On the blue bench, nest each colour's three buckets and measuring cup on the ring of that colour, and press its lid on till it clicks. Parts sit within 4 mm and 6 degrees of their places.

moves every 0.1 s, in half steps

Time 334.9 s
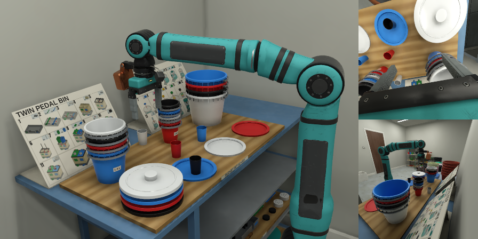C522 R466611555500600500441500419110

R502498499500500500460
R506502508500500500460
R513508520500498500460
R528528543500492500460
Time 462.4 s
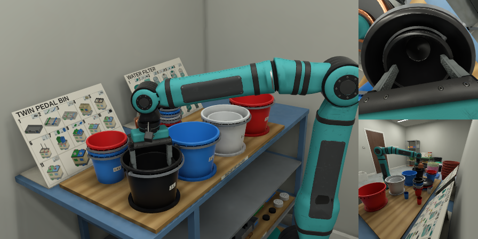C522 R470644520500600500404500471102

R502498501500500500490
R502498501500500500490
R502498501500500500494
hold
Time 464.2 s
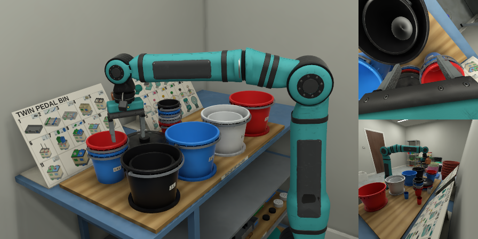C522 R448626538500600499405500467086

R393494595502494501500
R406498586
R423500570502496501500
R447502548
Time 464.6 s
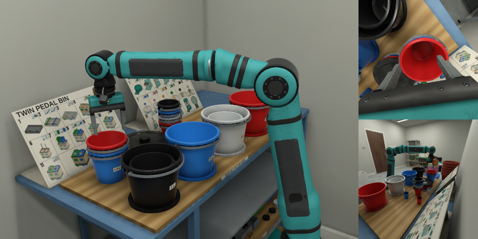C522 R433626551501600500406500465086

R467504530
R486504515
R496500507
hold
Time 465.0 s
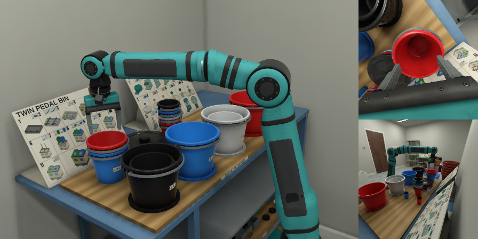C522 R428627555500600500407500465086

hold
hold
R504512499499502502500
R504530499
R504548501
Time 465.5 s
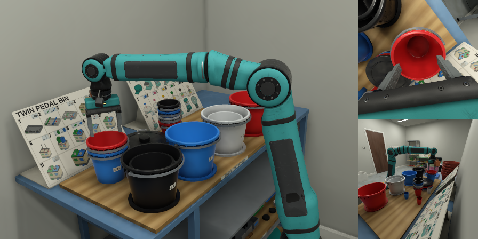C522 R428630555500600500406500465086

R502554501
R502548501
R502532499
R504516499
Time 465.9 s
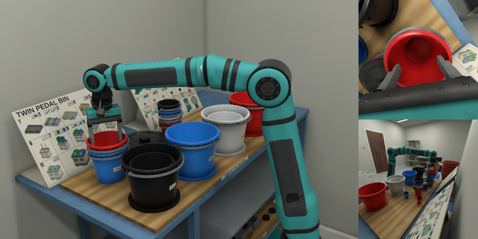C522 R428638555500600500406500465086

R504504501500500500521
hold
R502496501500498500500
hold
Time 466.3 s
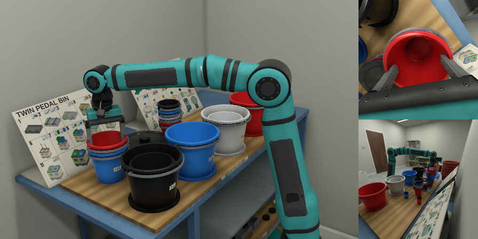C522 R428639556500600500406500465102

hold
hold
R502482501
R502460501
R502424501
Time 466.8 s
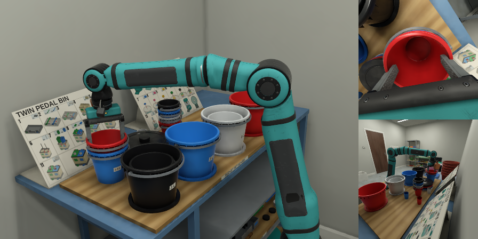C522 R428636556500600500407500465102

R504392501
R508372502
R514370508
R533386522500498500500
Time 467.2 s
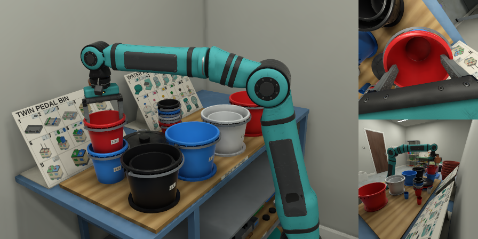C522 R429616556500600500407500465102

R558408539
R590436558500498500500
R615458573500496500500
R629478583500496500500
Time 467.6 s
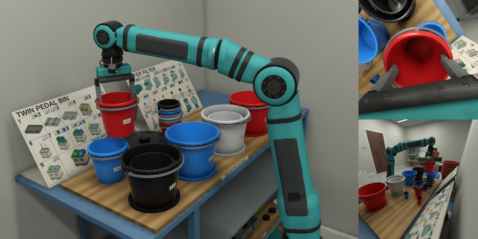C522 R439604563500600500407500463102

R632488586500494500500
R632496586
R634496587501494498500
R634496587502494499500
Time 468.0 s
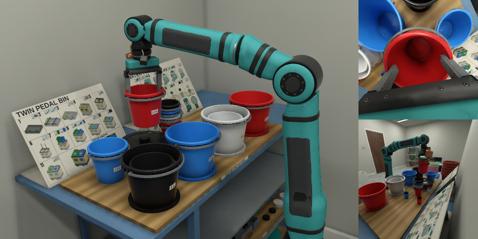C522 R465602580499600499408499460102

R633496588502494499500
R634496587
R634496587502496501500
R634498587501494498500
